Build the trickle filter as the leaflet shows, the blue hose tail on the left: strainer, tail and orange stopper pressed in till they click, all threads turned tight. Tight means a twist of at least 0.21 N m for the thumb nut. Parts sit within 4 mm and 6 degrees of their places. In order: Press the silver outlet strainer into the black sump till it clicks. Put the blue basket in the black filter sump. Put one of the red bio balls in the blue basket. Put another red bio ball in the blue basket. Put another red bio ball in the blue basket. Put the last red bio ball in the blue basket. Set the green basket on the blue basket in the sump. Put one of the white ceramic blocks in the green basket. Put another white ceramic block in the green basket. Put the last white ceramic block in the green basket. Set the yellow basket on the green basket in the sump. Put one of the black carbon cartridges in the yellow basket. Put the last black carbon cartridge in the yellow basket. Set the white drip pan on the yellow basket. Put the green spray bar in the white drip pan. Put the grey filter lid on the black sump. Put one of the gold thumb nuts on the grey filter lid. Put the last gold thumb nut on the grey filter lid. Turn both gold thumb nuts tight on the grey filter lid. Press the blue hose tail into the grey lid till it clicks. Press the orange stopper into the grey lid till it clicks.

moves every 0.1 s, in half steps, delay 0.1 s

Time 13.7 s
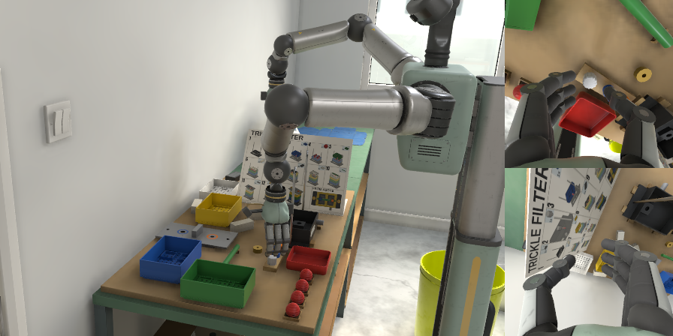C517 R530600724500600500517500402040t500470644i523528646m500528646r477528646e603508726 L527662591501600500477500597043t500532645i523472647m500472647r477472647e527548530

Ri500501500m500501500r500501500 L503498499500498500500t500499500
L503498499
hold
hold
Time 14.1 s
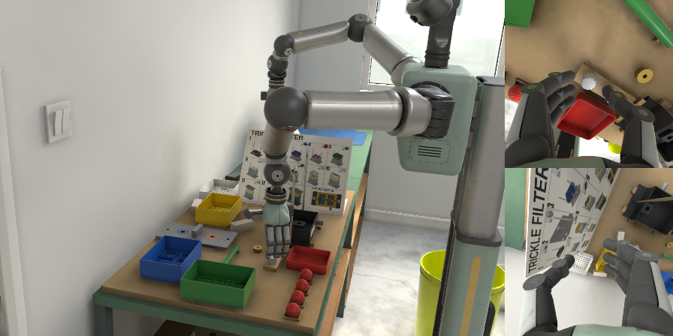C517 R530600724500600500517500402044t500468645i523530647m500530647r477530647e603508726 L527662592501600500476500597042t500531645i523471647m500471647r477471647e527549531

hold
R503496497 L500498496
R504496495
hold
L501498498
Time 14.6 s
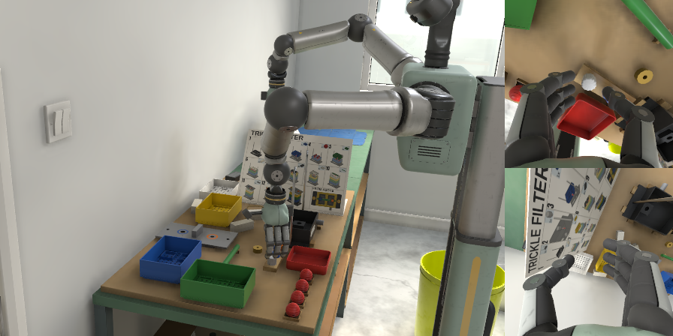C517 R530600723500600500517500402044t500468645i523530647m500530647r477530647e603508726 L527662591501600500476500597042t500531645i523471647m500471647r477471647e527549530

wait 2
L504514502
L504528502499502502500
L504532502
L502528501
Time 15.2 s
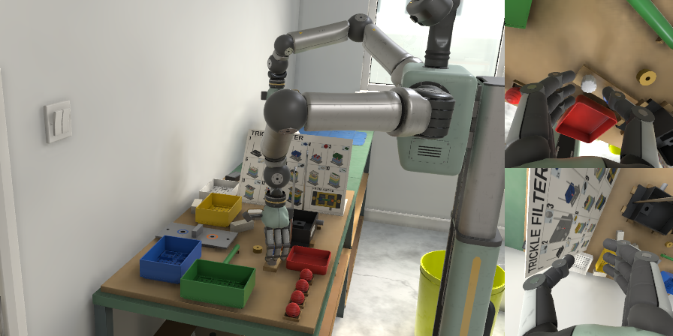C517 R530600723500600500517500402044t500468645i523530647m500530647r477530647e603508726 L527666592500600499477501597042t500531645i523471647m500471647r477471647e526552532

L501518498
hold
hold
L503498499
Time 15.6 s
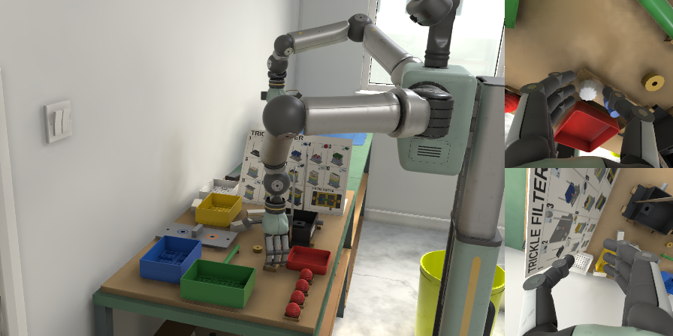C517 R530600723500600500517500402044t500468645i523530647m500530647r477530647e603508726 L527670592500600499477501597042t500531645i523471647m500471647r477471647e526554532

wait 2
Lt500497500i500504500m500504500r500504500
Lt500493500i500505500m500505500r500505500
Li500505500m500505500r500505500
Li500505500m500505500r500505500
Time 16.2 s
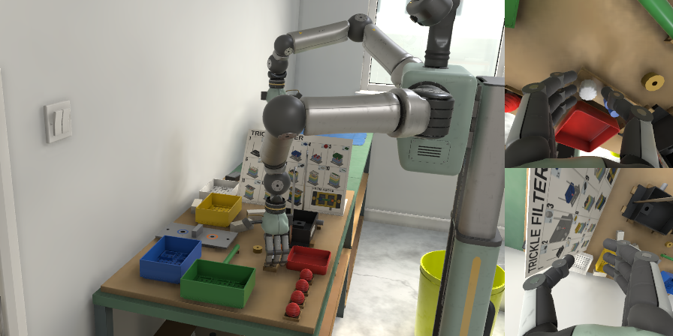C517 R530600723500600500517500402044t500468645i523530647m500530647r477530647e603508726 L527670592500600499477501597035t500527645i523474647m500474647r477474647e526554532

Lt500495500i500505500m500505500r500505500
Lt500497499i500502499m500502499r500502499
Lt500484495i500508498m500508498r500508498
Lt500498500i500502500m500502500r500502500
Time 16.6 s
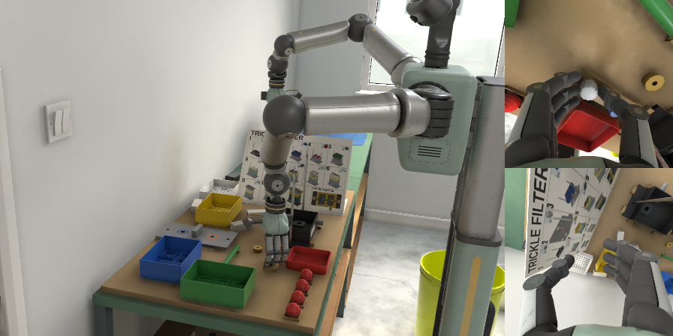C517 R530600723500600500517500402044t500468645i523530647m500530647r477530647e603508726 L527670592500600499477501597026t500522644i523479646m500479646r477479646e526554532

Lt500493498i500504499m500505499r500504499
Lt500486495i500507498m500513496r500507498
L503490499t500481492i500509497m500515495r500509497
L503476499t500486494i500506498m500513496r500506498
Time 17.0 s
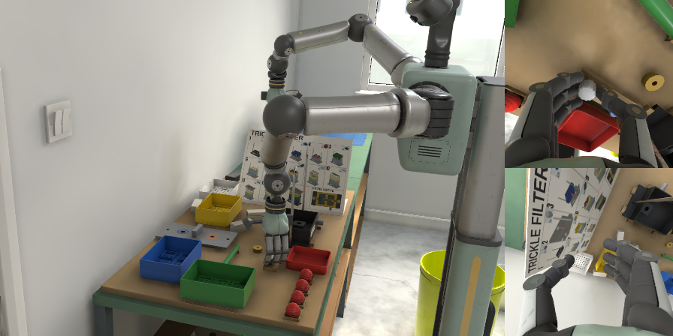C517 R530600723500600500517500402044t500468645i523530647m500530647r477530647e603508726 L527669592500600499477501597021t500516643i523487644m500477647r477487644e526553532

L513460501502494501500t500490497i500503500m500513497r500503500
L533446505502486501500t500497499i500498501m500512497r500498501
L555446520500478500500t500500501i500497502m500511498r500497502
L576460542500470500500t500501501i500496502m500510498r500496502
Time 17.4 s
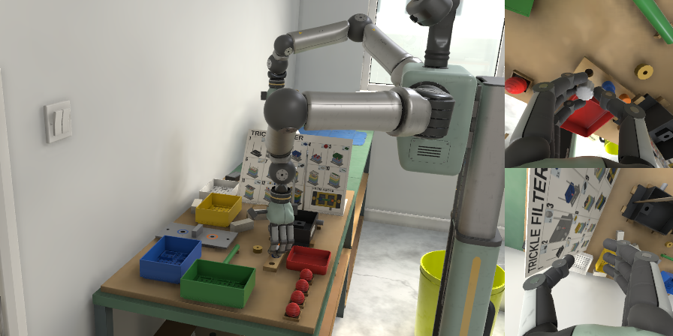C517 R530600723500600500517500402044t500468645i523530647m500530647r477530647e603508726 L532660593499600500470499595022t500515643i523489644m500476648r477489644e527550530

L589472561500468500500t500501501i500496502m500509498r500496502e488494573
L593480567499468497500t500501500i500496501m500507498r500496501
L587482566499468497500m500506498
L588482569500466500500
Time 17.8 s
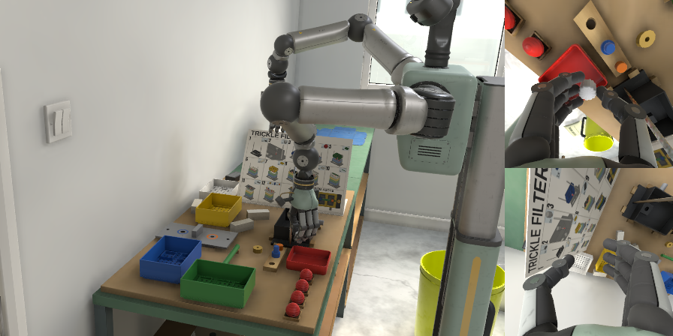C517 R530600724500600500517500402044t500468645i523530647m500530647r477530647e603508726 L552654607500600500446500584024t500520645i523484646m500479647r477484646e525549549

L579484574500466500500t500499500m500504499
L567486586501466498500i500499500r500499500e516504609
L541488596500464500500e521480607
L511490601502464501500m500503499e525478592
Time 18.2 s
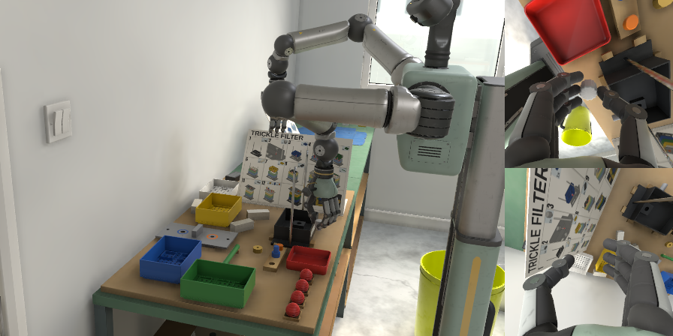C517 R530600724500600500517500402044t500468645i523530647m500530647r477530647e603508726 L566651626500600499426500568024t500521645i523483646m500479647r477483646e528549573

L489494606502466501500e526496577
L470496603500470500500e524504565
L463500600502472501500
L460504601502470501500t500499499
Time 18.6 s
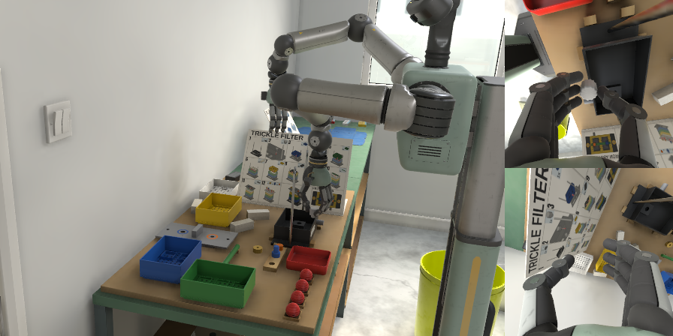C517 R530600724500600500517500402044t500468645i523530647m500530647r477530647e603508726 L561651649500600499412500548024t500521645i523482646m500479647r477482646e534548589

L464520591502472501500
L472542573502476501500
L482554547502480501500t500498499
L490550518502488501500t500495499i500501500m500504499r500501500
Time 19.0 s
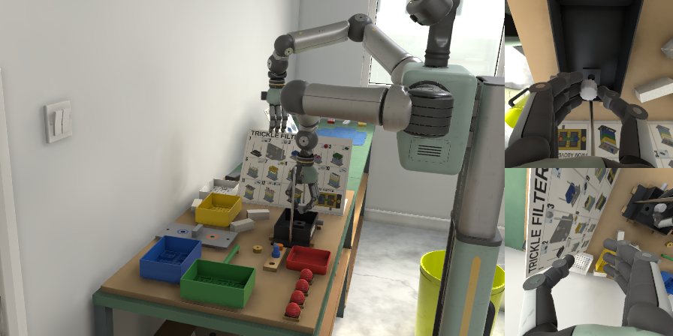C517 R530600724500600500517500402044t500468645i523530647m500530647r477530647e603508726 L555657665501600499405501532024t500522645i523482646m500480647r477482646e539553599

L496534498t500493498i500502499m500505499r500502499
L501514494t500493498e500522500
L502502496t500495499e500514500
L503500499502498501500t500497499e501506503
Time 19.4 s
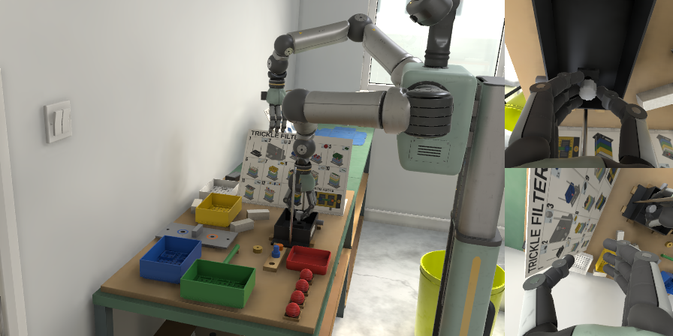C517 R530600723500600500517500402044t500468645i523530647m500530647r477530647e603508726 L554663666501600499404501529023t500519644i523484645m500479647r477484645e541560601

L501498498t500499500i500499501m500505499r500499501
Lm500504499
Lt500499500
Lt500499500i500499500r500499500
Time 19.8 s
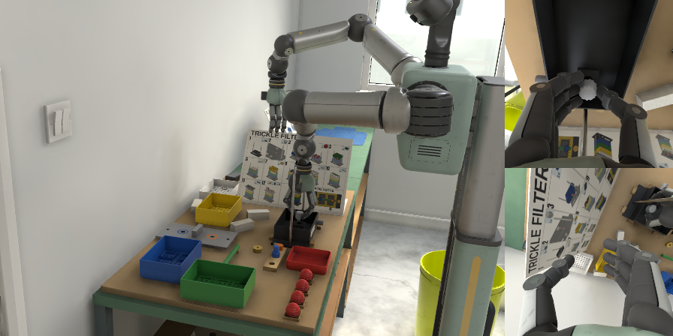C517 R530600724500600500517500402044t500468645i523530647m500530647r477530647e603508726 L554663666500600500404500528024t500520645i523483646m500479647r477483646e541560601

hold
L502502496499500497500t500499500
L502506496498500495500m500503499
L500512496500500491500
